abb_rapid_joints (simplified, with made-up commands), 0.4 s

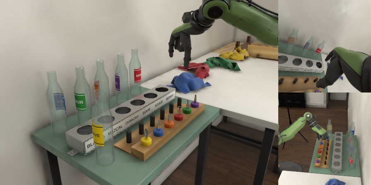R joints -5 39 127 -96 62, 428 -378 1039, 10 -11 -99, 65 -75 14, 51, tips 15 3 125, 15 93 125, 6 44 75, -10 40 66. Torso joints 844. Base. Camera 330 396 1237, 27 -88 -38, -96 -29 -1
MoveAbsJ [-4.6,38.9,127.5,-95.9,61.9], v10, fine, tool0;
g_MoveTo 50.6;
Set_thumb [14.9,2.8,124.6];
Set_index [15.1,93.0,125.4];
Set_middle [6.1,43.9,74.5];
Set_ring [-9.7,40.2,66.1];
Set_torso [843.6];
Set_base [0.0,0.0,0.0];

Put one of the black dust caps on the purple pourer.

MoveAbsJ [-5.0,36.7,107.9,-85.8,69.8], v300, fine, tool0;
g_MoveTo 30.0;
Set_thumb [14.8,15.0,124.5];
Set_index [15.2,77.1,125.4];
Set_middle [6.2,43.9,74.4];
Set_ring [-9.7,40.7,66.4];
